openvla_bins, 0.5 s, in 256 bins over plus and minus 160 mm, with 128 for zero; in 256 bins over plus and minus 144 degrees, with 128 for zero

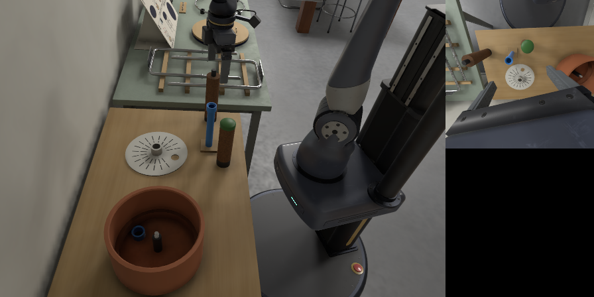R -14 -225 914, -8 71 70, 29 69 -66, 110. Base. Camera 839, 8 -71 -70

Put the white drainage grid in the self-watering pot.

91 161 159 128 128 128 156 128 128 128
